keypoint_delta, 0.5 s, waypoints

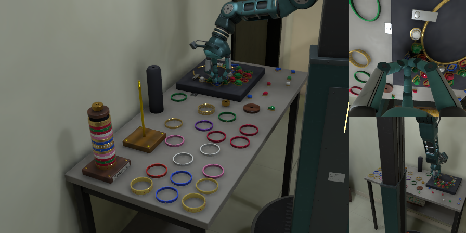R 125 682 1478, -1 100 0, 80 1 60, 1, tips 0 -8 152, 8 4 153, -9 5 151. Base. Camera 739, -2 49 87, 100 5 0

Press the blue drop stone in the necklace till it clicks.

R495495501506501503499501498t500505498i493496496m508496498 B500500500
